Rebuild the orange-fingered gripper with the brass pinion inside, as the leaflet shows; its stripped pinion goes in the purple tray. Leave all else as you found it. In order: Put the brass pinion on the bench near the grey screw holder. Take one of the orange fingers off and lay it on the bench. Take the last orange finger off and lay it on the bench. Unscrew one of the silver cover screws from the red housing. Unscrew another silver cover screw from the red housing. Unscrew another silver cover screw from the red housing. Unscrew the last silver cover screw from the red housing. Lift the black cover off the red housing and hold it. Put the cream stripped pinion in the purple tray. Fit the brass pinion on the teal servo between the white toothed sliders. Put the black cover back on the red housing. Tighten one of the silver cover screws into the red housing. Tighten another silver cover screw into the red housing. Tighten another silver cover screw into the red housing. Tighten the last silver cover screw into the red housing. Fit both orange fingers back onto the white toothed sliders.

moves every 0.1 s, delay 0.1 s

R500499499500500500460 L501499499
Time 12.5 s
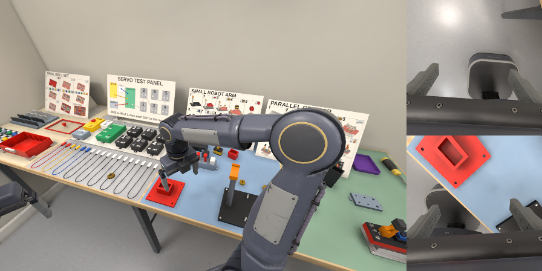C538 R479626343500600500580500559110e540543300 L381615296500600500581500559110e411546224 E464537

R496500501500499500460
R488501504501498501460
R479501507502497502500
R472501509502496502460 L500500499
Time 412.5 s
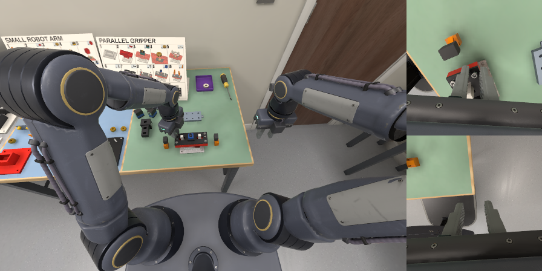C559 R557631330500600500600500507032e579536264 L471654347500600500540500591016e453541294 E496558

L500500499500500500490
hold
hold
hold
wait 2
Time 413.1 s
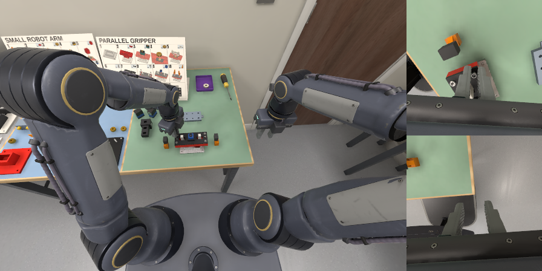C559 R557631330500600500600500507032e579536264 L472654347500600500540500591010e453541294 E496558

L499499499501504500500
L500499500500524500500
L501500501500546500500
L501500501500556500500
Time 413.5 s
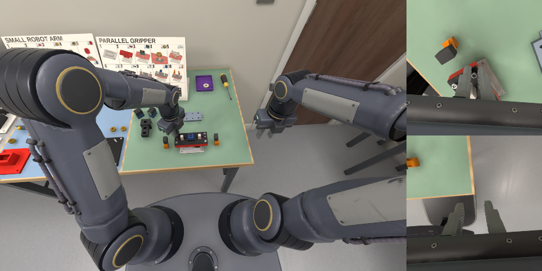C559 R557631330500600500600500507032e579536264 L472654348500600500561500579009e452541294 E496558

L502500500500559500500
L502500500500558500500
L502500499500558500500
L502500498500558500500
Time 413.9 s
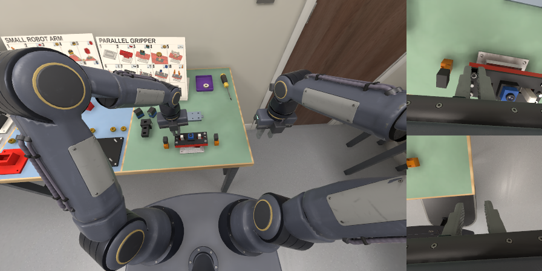C559 R557631330500600500600500507032e579536264 L473654348500600500600500505009e444543297 E496558

L502500498500558500500
L502500497500559500500
L501500497500555500500
L500500497500535500500
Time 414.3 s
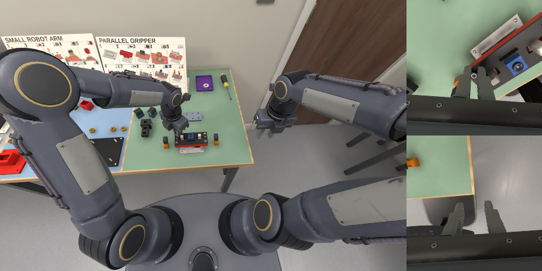C559 R557631330500600500600500507032e579536264 L474654348500600500569500428009e438545299 E496558

L500499498500513500500
hold
L499500499
L499499499500499500510
L499499499500500500507
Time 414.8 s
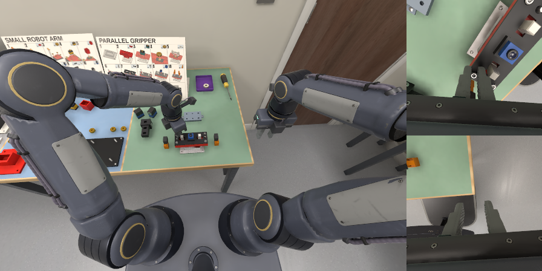C559 R557631330500600500600500507032e579536264 L474654347500600501553500415009e436546300 E496558

hold
hold
L500500499500495500500
L499500500500475500500
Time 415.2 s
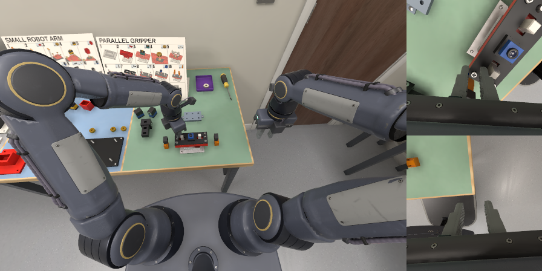C559 R557631330500600500600500507032e579536264 L474654347500600500553500415016e435546300 E496558

L498499501500455500500
L498499501500444500500
L498499501500442500500
L497500500500441500500
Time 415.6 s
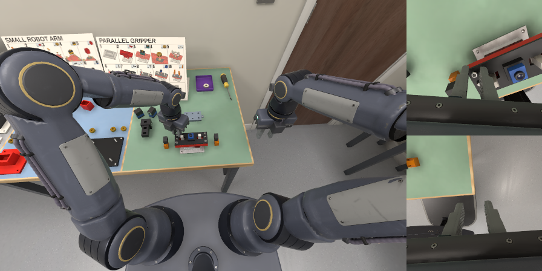C559 R557631330500600500600500507032e579536264 L473654348500600500594500466016e440544299 E496558

L497499499500442500500
L497499498500442499500
L497499498500442499500
L497500497500441500500
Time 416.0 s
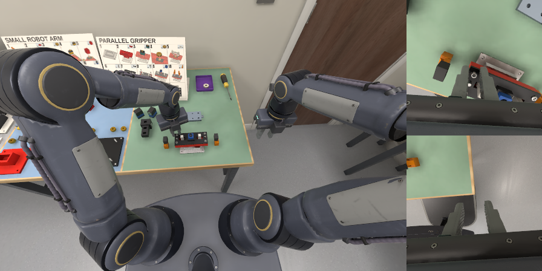C559 R557631330500600500600500507032e579536264 L472654348500600500586499550016e446542296 E496558

L498500497500446500500
L499499498500466500500
L499499499500487500500
hold
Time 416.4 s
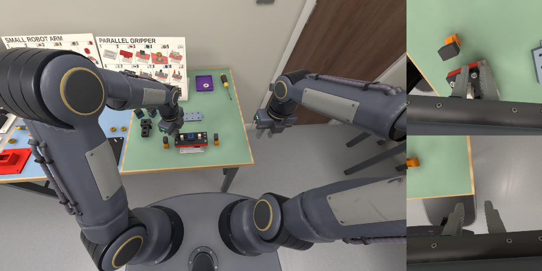C559 R557631330500600500600500507032e579536264 L471654347500600500541500591016e453541294 E496558

hold
L500500499500501500490
hold
L499499499
L499499499
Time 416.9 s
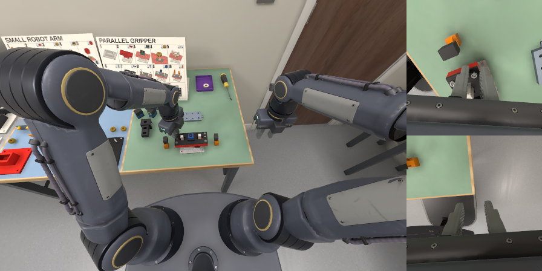C559 R557631330500600500600500507032e579536264 L472654347500600500541500591016e453541294 E496558

hold
hold
L499499499500504500500
L500500500500524500500
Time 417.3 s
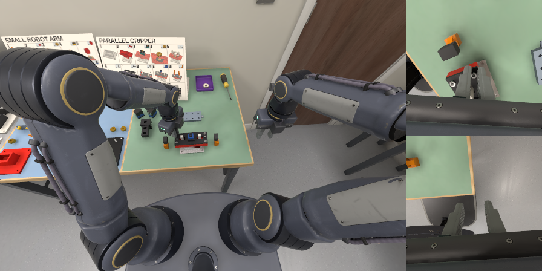C559 R557631330500600500600500507032e579536264 L471654347500600500541500591009e453541294 E496558

L501500500500545500500
L501500500500557500500
L502500500500559500500
L502500499500558500500
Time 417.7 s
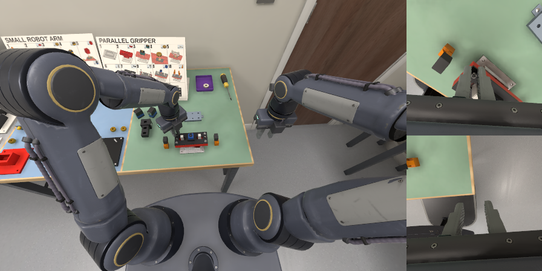C559 R557631330500600500600500507032e579536264 L472654348500600500583500556009e448542296 E496558

L502500499500559500500
L502500498500558500500
L502500497500558500500
L501500497500558500500
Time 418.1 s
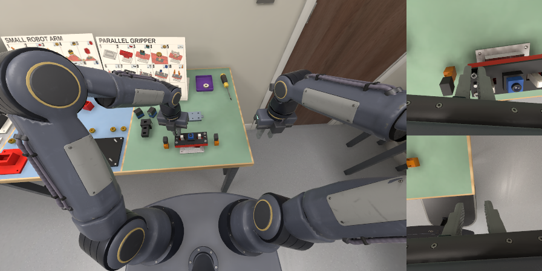C559 R557631330500600500600500507032e579536264 L473654348500600500596500473009e441544298 E496558

L501500496500556500500
L500500497500534500500
L499500498500513500500
hold
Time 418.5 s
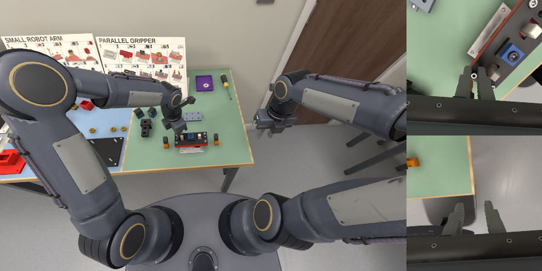C559 R557631330500600500600500507032e579536264 L474654347501600500555500416009e436546300 E496558

hold
L499500498500500501507
hold
hold
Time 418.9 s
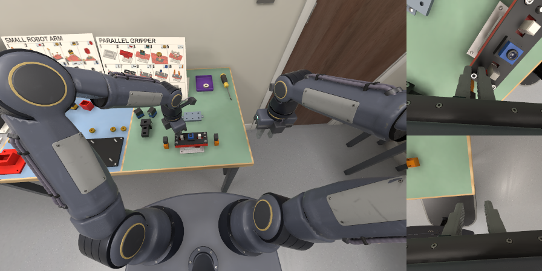C559 R557631330500600500600500507032e579536264 L474654347500600501552501415009e436546300 E496558

hold
L499499500500495500500
L499499501500475500500
L499499501500454500500
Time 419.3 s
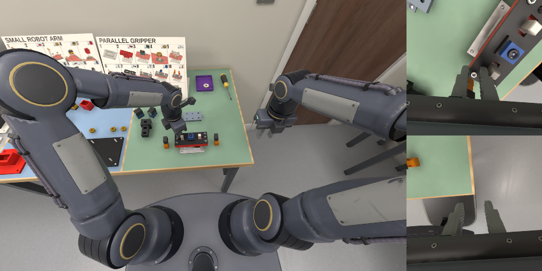C559 R557631330500600500600500507032e579536264 L474654347500600500558500419016e436546300 E496558

L498499501500444499500
L497499501500441499500
L497499500500440500500
L497500499500441500500
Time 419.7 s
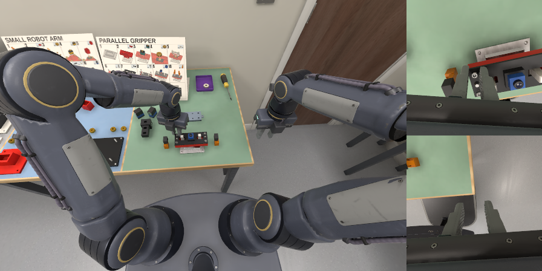C559 R557631330500600500600500507032e579536264 L473654348500600500599500488016e441544298 E496558

L497500498500443500500
L497499498500442500500e513496495
L498499497500441500500
L498500497500445500500
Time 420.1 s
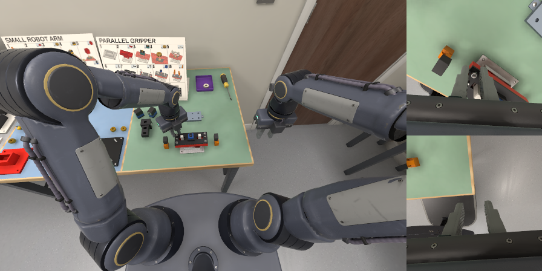C559 R557631330500600500600500507032e579536264 L472654348500600500574500568016e448542296 E496558

L499499498500467500500
L499499499500487500500
hold
hold
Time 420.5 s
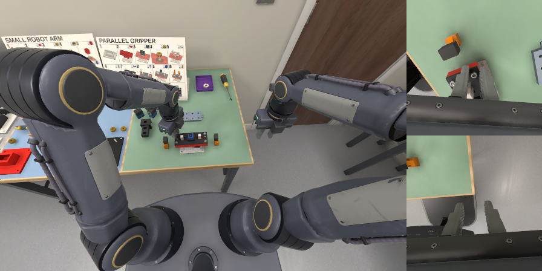C559 R557631330500600500600500507032e579536264 L471654347500600500540500592016e452541294 E496558

L500500499501501500490
hold
hold
hold
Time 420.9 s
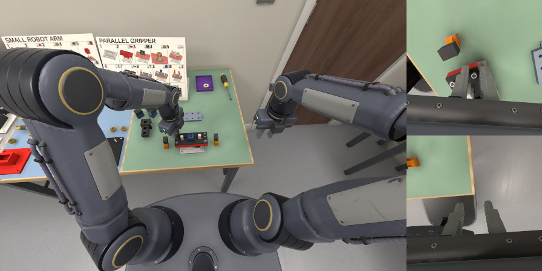C559 R557631330500600500600500507032e579536264 L472654347500600501541500591015e452541294 E496558

hold
hold
L500499499500504500500
L500499500500524500500
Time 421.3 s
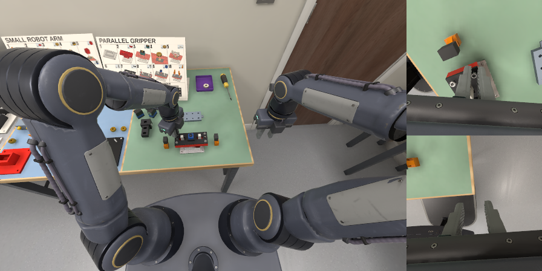C559 R557631330500600500600500507032e579536264 L472654347500600501541500591009e452541294 E496558

L501499501500545500500
L502499501500556500500
L502499500500558500500
L502499500500558500500
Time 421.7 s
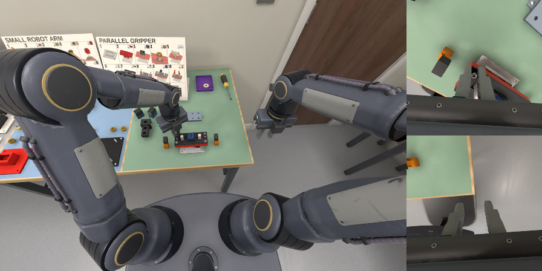C559 R557631330500600500600500507032e579536264 L472654348500600501589500547009e447542296 E496558

L502499499499558500500
L502499498500559500500
L502499498500558500500
L502499497500559500500
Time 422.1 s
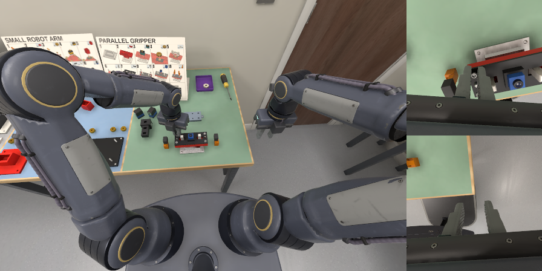C558 R557627334500600500600500508032e579532267 L473651351500600501593500463009e440540301 E496558

L502499497500554500500
L501499498500534500500
hold
hold
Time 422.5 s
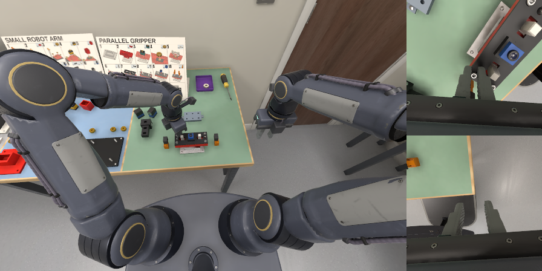C559 R557631330500600500600500507032e579536264 L474654347500600500553500415009e435546300 E496558

L499499499500500500500
hold
hold
L499499499500499500507
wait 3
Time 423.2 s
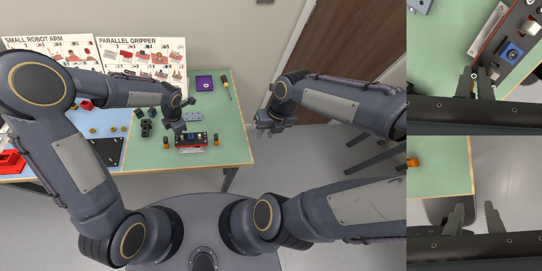C559 R557631330500600500600500507032e579536264 L474654347501600500553500415009e435546300 E496558

hold
hold
L500500499500497500500
L500500500500476500500
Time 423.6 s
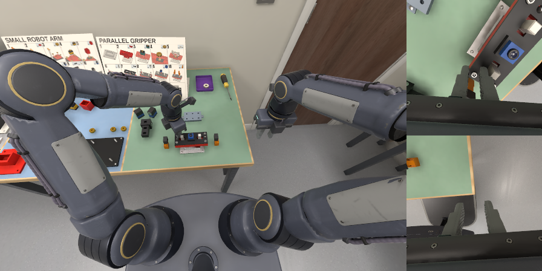C559 R557631330500600500600500507032e579536264 L474654347500600500553500415016e435546300 E496558

L499499501500454500500
L498499501500444500500
L497499500500442500500
L496499500500442500500
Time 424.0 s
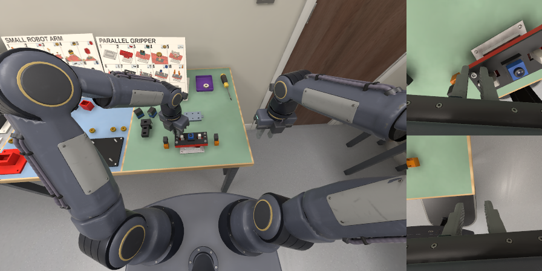C559 R557631330500600500600500507032e579536264 L474654348500600500590500456016e439545299 E496558

L496499499500442500500
L497500498500441500500
L498500497500441500500
L498499497500442500500
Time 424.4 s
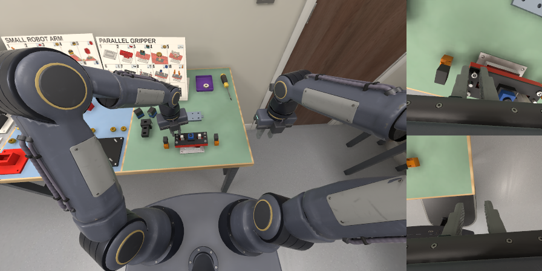C559 R557631330500600500600500507032e579536264 L472654348500600500592500540016e446542297 E496558

L497499497500445500500
L498499498500464500500
hold
hold
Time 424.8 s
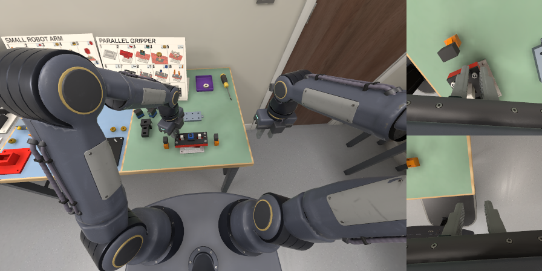C559 R557631330500600500600500507032e579536264 L471654347500600500542500591016e452541294 E496558

L500500499501500500500
hold
hold
L499499499500501500490
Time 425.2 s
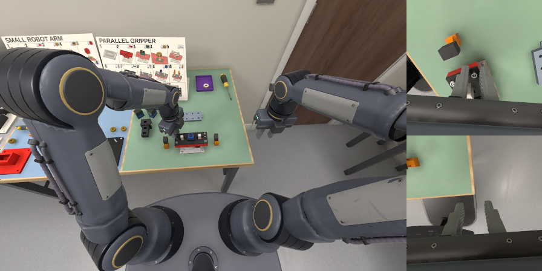C559 R557631330500600500600500507032e579536264 L472654347500600500540500592016e453541294 E496558

hold
hold
hold
hold
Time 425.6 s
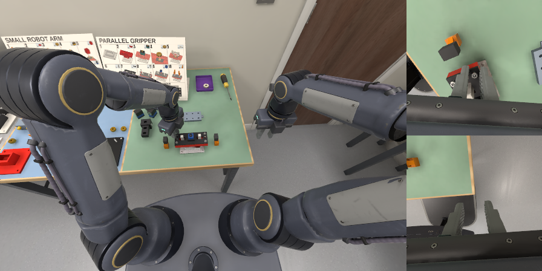C559 R557631330500600500600500507032e579536264 L471654347500600500541500591016e452541294 E496558

hold
L500500499500504500500
L500500500500524500500
L501500501500545500500
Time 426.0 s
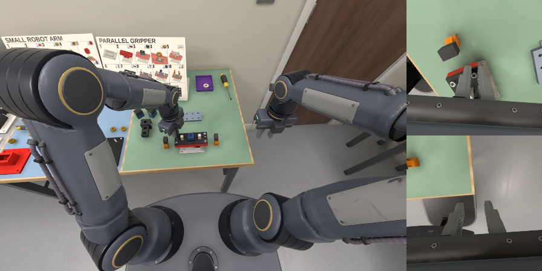C559 R557631330500600500600500507032e579536264 L471654347500600501543499590009e452541294 E496558

L502500501499557500500
L502500500500558500500
L502500500500557500500
L502500499500558500500
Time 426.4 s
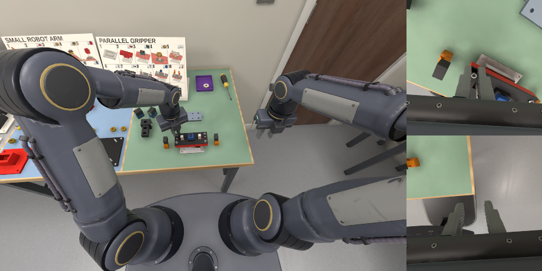C559 R557631330500600500600500507032e579536264 L472654348500600500593500537009e446542297 E496558

L502500499500559500500
L502500498500558500500
L502500497500558500500
L501500497500554500500
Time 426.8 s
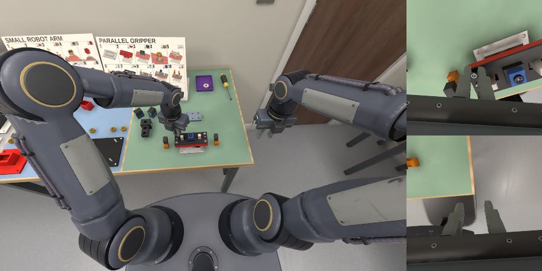C559 R557631330500600500600500507032e579536264 L474654348500600500588500452009e439545299 E496558

L500500498500534500500
L499500499500512500500
L499500499
hold
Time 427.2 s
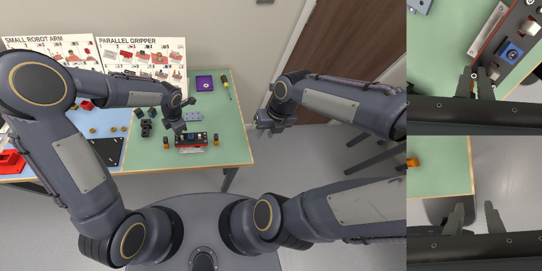C559 R557631330500600500600500507032e579536264 L474654347500600500553500415009e435546300 E496558

L499500499500499500507
hold
hold
hold
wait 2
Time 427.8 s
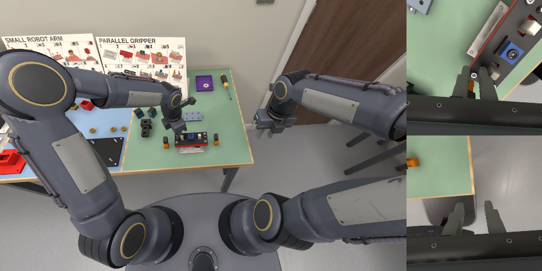C559 R557631330500600500600500507032e579536264 L474655347500600500553500415016e435546300 E496558

L500499500500496500500
L499499500500476500500
L498499501500455500500
L498499501500444500500
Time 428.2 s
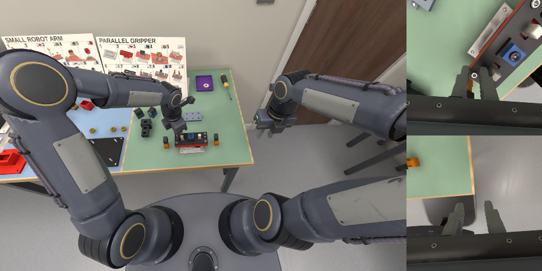C559 R557631330500600500600500507032e579536264 L474655348500600500565500424016e436546300 E496558

L498499501500441500500
L497499499500442500500
L496499499500442500500
L497499498500441500500
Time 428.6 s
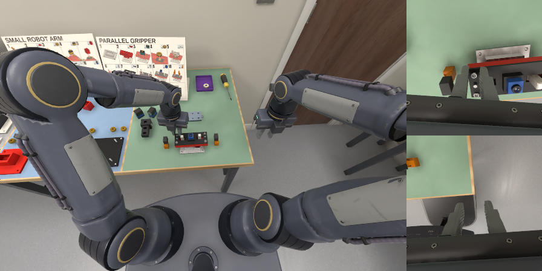C559 R557631330500600500600500507032e579536264 L473654348500600500600500497016e443543298 E496558

L498500498500442500500
L497500497500441500500
L497499497500445500500
L499499498500465500500
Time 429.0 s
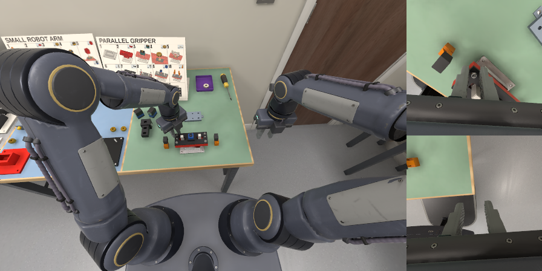C559 R557631330500600500600500507032e579536264 L472655348500600500566500575016e450542295 E496558

hold
hold
hold
L499499499501500500490
